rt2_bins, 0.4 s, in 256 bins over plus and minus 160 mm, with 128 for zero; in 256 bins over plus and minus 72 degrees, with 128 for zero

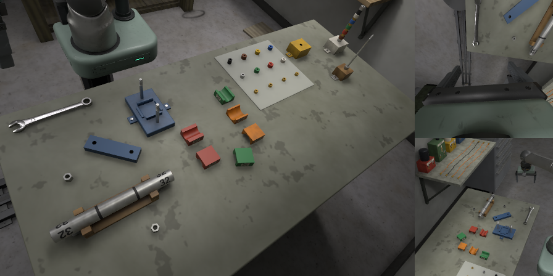R 369 -250 298, -2 -20 -98, 97 22 -6, 110. Camera 861 -184 631, -37 41 -83, 54 82 17

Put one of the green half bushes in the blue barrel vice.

0 130 140 123 130 128 127 0
